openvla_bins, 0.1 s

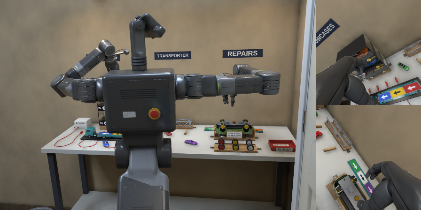R 409 -13 1729, 4 98 21, -24 -20 95, 60, tips 15 8 124, 24 81 126, 6 85 125, -10 40 66, -21 39 60. L -242 -143 1752, 5 97 25, -5 26 -97, 96, tips 15 12 123, 21 -106 124, 4 -106 125, -13 -107 122, -28 -104 102. Base. Camera 669, -5 -96 -26

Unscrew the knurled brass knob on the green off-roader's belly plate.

130 131 129 129 142 131 103 128 131 128 128 125 128 128 125 128 128 128 128 128 128 128 128 128 128 128 128 128 255 128 128 128 128 128 128 128 128 128 128 128 128 128 128 128 128 128 128
